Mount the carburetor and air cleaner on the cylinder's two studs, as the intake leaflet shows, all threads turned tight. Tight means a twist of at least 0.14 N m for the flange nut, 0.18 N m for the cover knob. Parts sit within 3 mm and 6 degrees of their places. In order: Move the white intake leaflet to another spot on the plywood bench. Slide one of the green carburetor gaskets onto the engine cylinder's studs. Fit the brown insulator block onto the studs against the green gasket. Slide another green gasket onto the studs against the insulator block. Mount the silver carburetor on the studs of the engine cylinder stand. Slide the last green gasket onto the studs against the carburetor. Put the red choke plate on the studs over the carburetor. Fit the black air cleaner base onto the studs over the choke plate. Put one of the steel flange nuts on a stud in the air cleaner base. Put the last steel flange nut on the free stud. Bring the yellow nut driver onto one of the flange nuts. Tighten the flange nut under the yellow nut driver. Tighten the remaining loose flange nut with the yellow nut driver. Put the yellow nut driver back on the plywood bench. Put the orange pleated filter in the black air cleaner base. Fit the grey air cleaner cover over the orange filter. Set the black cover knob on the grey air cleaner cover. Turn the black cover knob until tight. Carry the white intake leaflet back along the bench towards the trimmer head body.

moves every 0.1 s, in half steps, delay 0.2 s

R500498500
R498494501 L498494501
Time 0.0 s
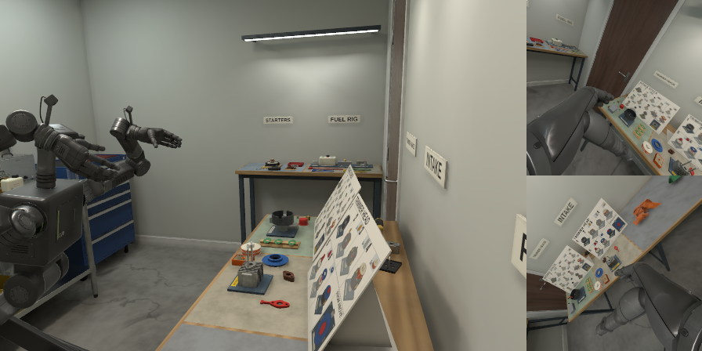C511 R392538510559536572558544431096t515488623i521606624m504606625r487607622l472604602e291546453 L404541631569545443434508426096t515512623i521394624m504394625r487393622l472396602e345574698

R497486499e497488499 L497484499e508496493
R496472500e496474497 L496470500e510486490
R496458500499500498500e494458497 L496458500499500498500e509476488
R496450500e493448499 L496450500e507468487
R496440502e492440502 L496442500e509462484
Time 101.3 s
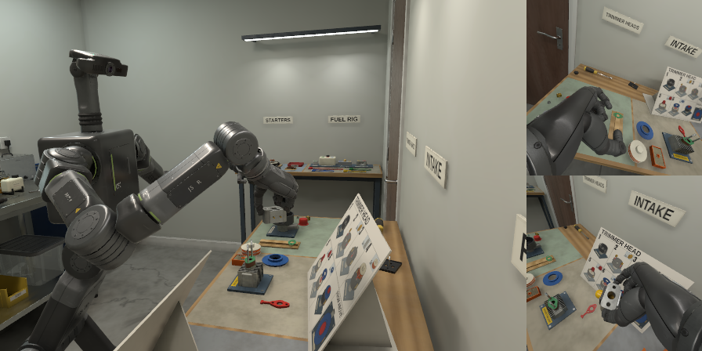C511 R510562455489591541597500525033t515513624i515578626m506545563r490543556l478542551e429560410 L492580601514557419402500483028t516483607i516423607m506456575r490460566l479461560e392589647

R497510524500484500500
R495524546500468500500
R496536564500458500500
R496536564500458500500
R496536564500456500500
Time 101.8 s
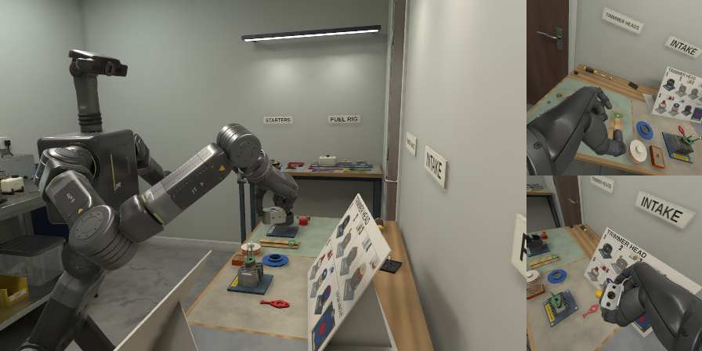C511 R510565460484591539593501537033t515513624i515578626m506545563r490543556l478542551e433562413 L492580601514557419402500483028t516483607i516423607m506456575r490460566l479461560e392589647

R494534565502456499500
R494532565502456499500
R493534563500458500500
R495534562500458500500
R495534562500458500500
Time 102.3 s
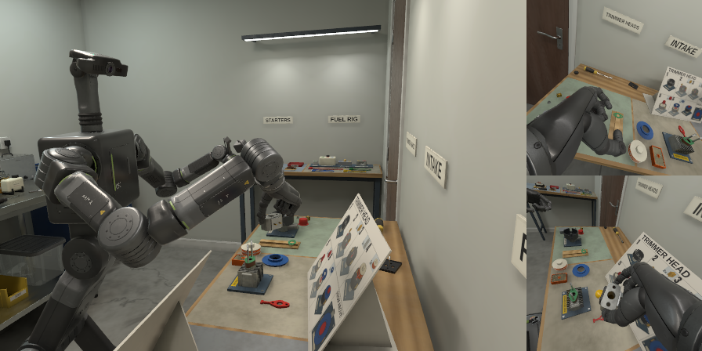C511 R509574475471591531574500567033t515513624i515578626m506545563r490543556l478542551e441565424 L492580601514557419402500483028t516483607i516423607m506456575r490460566l479461560e392589647

R494534565502456499500
R493534566502456499500
R492534564500458500500
R490534560500460500500
R480530554500466500500
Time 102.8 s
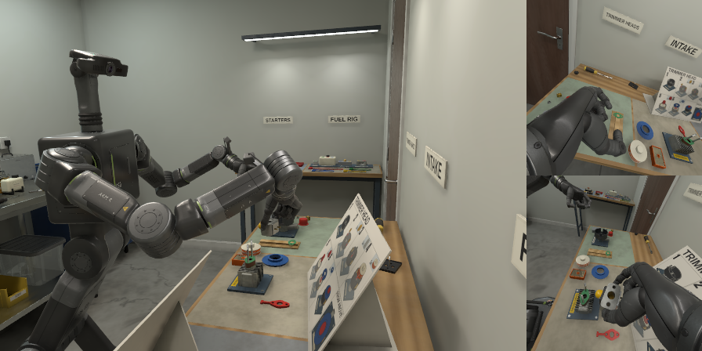C511 R508583490462590520546500589033t515513624i515578626m506545563r490543556l478542551e449566438 L492580601514557419402500483028t516483607i516423607m506456575r490460566l479461560e392589647

R471524543500474500500
R476512522499486498500
hold
R496498497
hold
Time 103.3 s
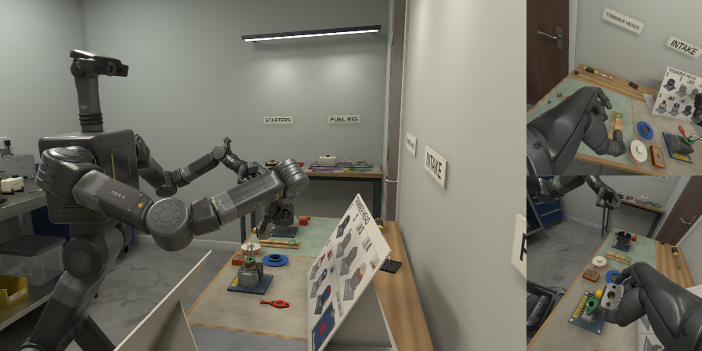C511 R504589500459591510525501597033t515513624i515578626m506545563r490543556l478542551e451567445 L492580601514557419402500483028t516483607i516423607m506456575r490460566l479461560e392589647

hold
R477502504
R455506509
R442510511500502500500
R450510509e476526472
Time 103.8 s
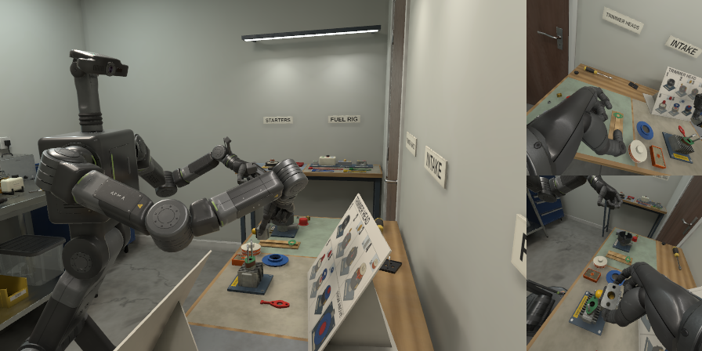C511 R502590501459591510526501597033t515513624i515578626m506545563r490543556l478542551e449570443 L493580601514557419402500483028t516483607i516423607m506456575r490460566l479461560e392589647

R466514505
R482514501
R494508501500500500500
R497502499
hold
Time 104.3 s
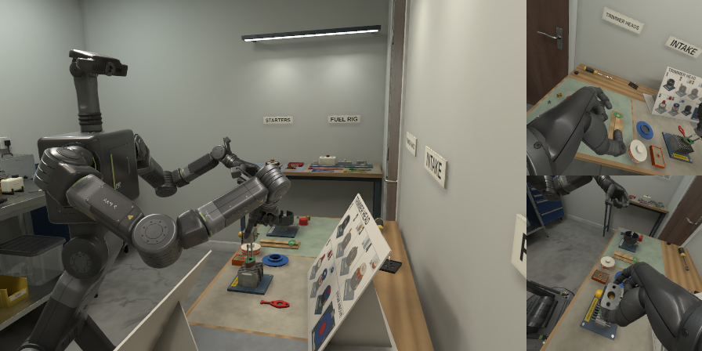C511 R493593503459591511526501596033t515513624i515578626m506545563r490543556l478542551e445574439 L492580601514557419402500483028t516483607i516423607m506456575r490460566l479461560e392589647

hold
hold
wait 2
R498498496
hold
hold
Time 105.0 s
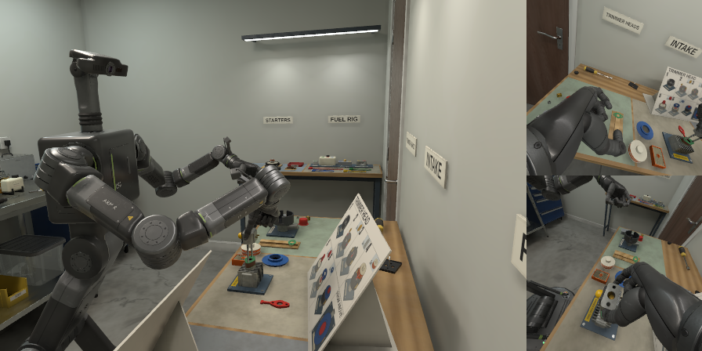C511 R494593503459591510526501596033t515513624i515578626m506545563r490543556l478542551e445575439 L492580601514557419402500483028t516483607i516423607m506456575r490460566l479461560e392589647

R496498497
R496500497498500501500
R497502499
R497504499
R499504498
R498506496
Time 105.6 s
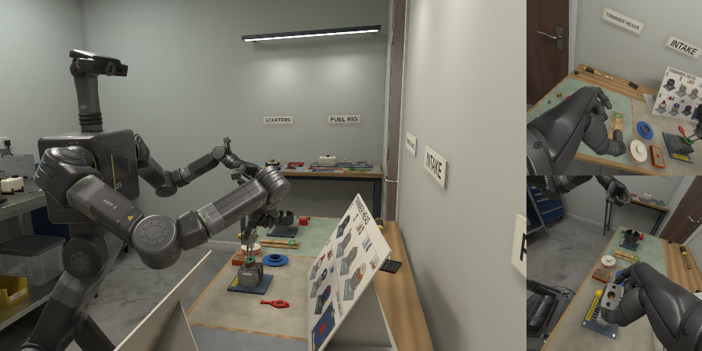C511 R493594503459591510526502596033t515513624i515578626m506545563r490543556l478542551e445575439 L492580601514557419402500483028t516483607i516423607m506456575r490460566l479461560e392588647

R498506496
R496512497
R496528497
R498544496
R499550498
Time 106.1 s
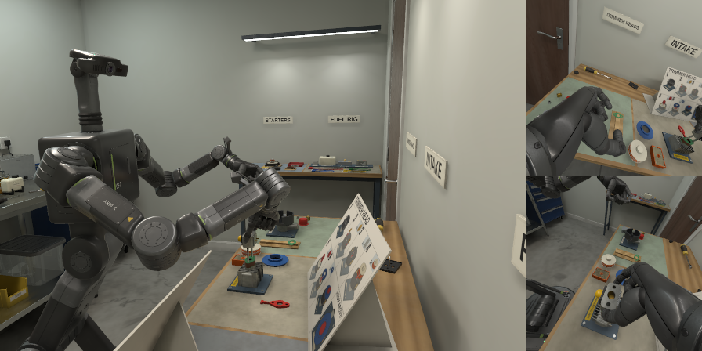C511 R493597503459591510526502596033t515514624i515578626m506545563r490543556l478542551e444576439 L492580601514557419402500483028t516483607i516423607m506456575r490460566l479461560e392588647

R499544498
R497532499i501490498
R496520497
R496510497
R498502496499500498500t501512499i501488499
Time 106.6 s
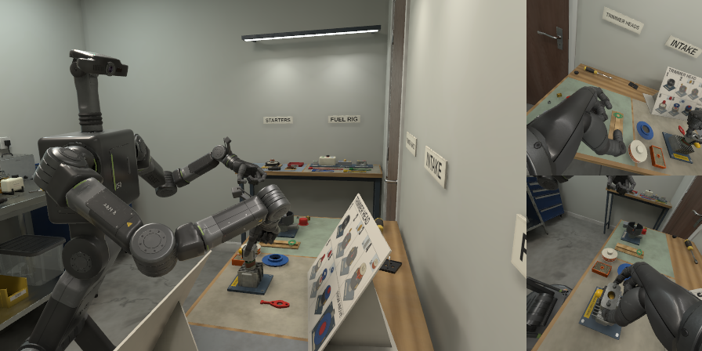C511 R493607503459591510526502596033t515514624i515578625m506545563r490543556l478542551e443580439 L492580601514557419402500483028t516483607i516423607m506456575r490460566l479461560e392589647

hold
Rt501513499
Rt501512499i501487498
Rt500506499i500493499 L509506491507504501500t500498500i500501500
Rt500499500i500499500 L526522481520508503500t500496499i500503499m500500497r500499498l500500498
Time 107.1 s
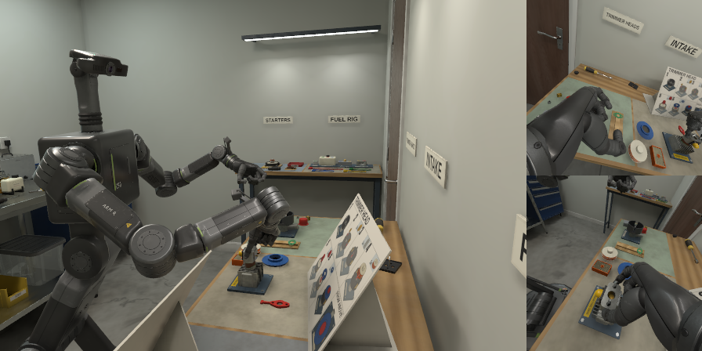C511 R493608502459591509526502596032t515514625i515578625m506545563r490543556l478542551e442580439 L492580601514557419402500483028t516483607i516423607m506456575r490460566l479461560e392588647

R503492496i500501500 L545536473531514503500t500498500i500501500m500500499r499500500l500501500
R509484495t500498500i500502500 L552542469536516503500t500497499i500503499m500500498r500500498l500500499
R518468490501502502500t500498500i500502500 L553544468538516502500t500501500i500500501m500500502r500500501l500500501
R522454481502508504500t500497500i500503500 L551544468538516502500
R519448469503518505500t500493500i500508500m500499504r500499502l501498502 L549544469538516502500
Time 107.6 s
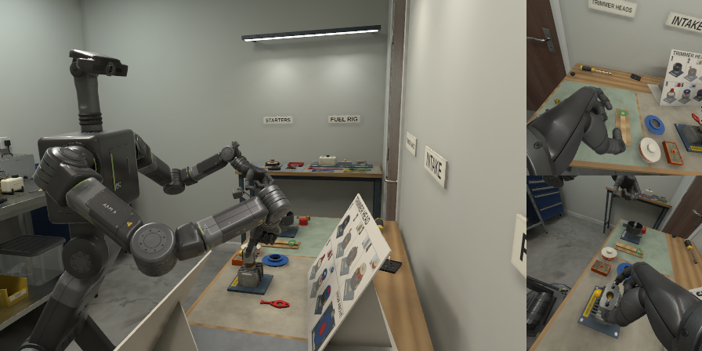C511 R495605502459591509527502596036t515512624i515581625m506545563r490543556l478542551e444579440 L502589596505574433400500493023t516479606i517426607m506456573r490460565l479461559e405585646

R510446456505530509500m500498507r500498506l500499503 L548544467537516500500
R502452449506536511500m500499509r500499505l501498506 L550544466536516499500
R495458446507540512500r500499503l500499504 L550544466537516496500
R492462448507540512500m500501504r500500502 L551546468537516496500
R491462450509540513500m500500502r500500502l500500502 L549546469537516496500
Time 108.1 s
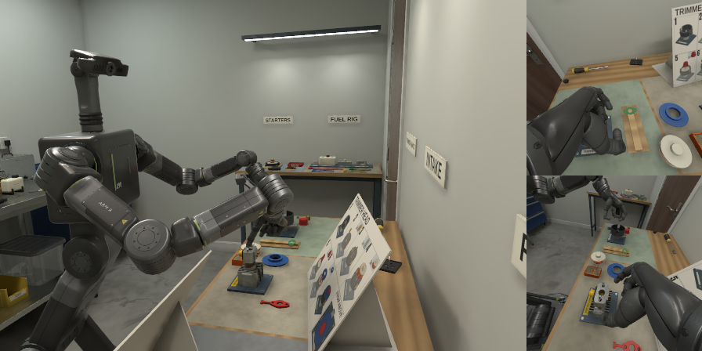C511 R498594493457587522548501588046t515505624i515588625m506543572r490541561l478540556e441576432 L514601590497591458400500507025t516481606i516425608m506456575r490460566l479461559e421584638

R491460450508540511500m500500502r500500502e461496446 L549548469537516496500
R491462450510540510500t500501500r500500502 L548546467537516493500
R490462448510540510500r500500502l501500502 L546550468536514491500
R488462449512538509500 L543554465534514491500
R488462449511538508500 L533556468527512492500
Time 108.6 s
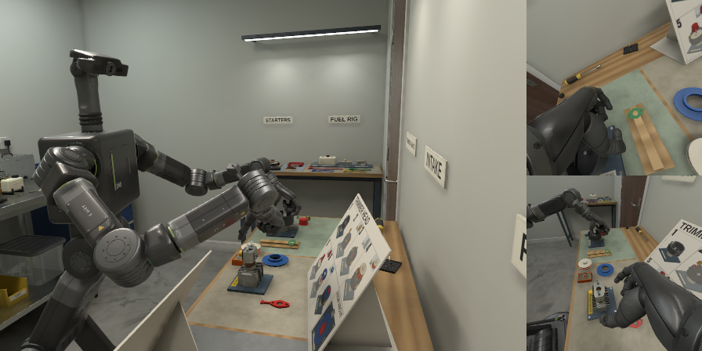C511 R496585482460581543574501568046t515505624i515588625m506543574r490541564l478540558e431576420 L526613584497599487402500520025t516481606i516425608m506456575r490460566l479461559e434583626

R489462451511538508500r500499501 L519552472518508495500
R490462453513540507500 L506538481
R488462454513540507500 L499520489
R487464452513540507500 L497506499
R487462452514540504500
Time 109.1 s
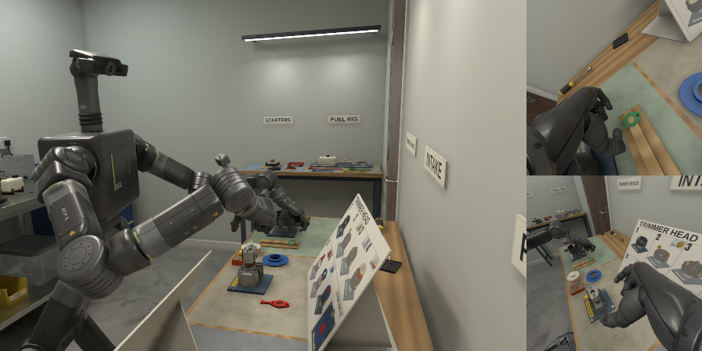C511 R495576471472573562591500541046t515505624i515588625m506543574r490540566l479540559e419575409 L531624578500600500403500526025t516481606i516425608m506456575r490460566l479461559e437585619

R487462452514540504500
R488462454514540501500
R487464455514538501500
R487464455514538501500
R487462455513540499500e430456463
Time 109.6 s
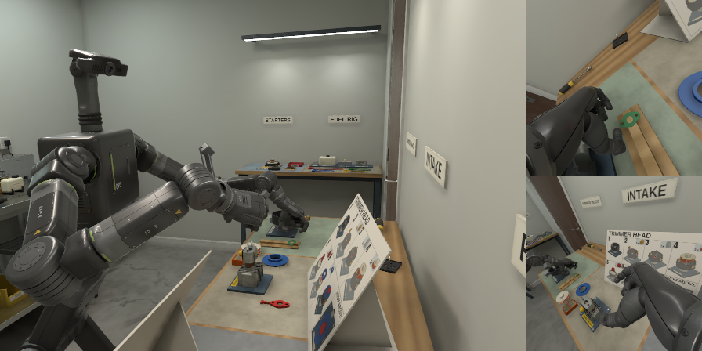C511 R493568460493565576600500509046t515505624i515588625m506543574r490540566l479540559e404570400 L531624578500600500403500526025t516481606i516425608m506456575r490460566l479461559e437586619

R487462455513540499500
R488468466511532499500
L498498501
R496494497502506499500
hold
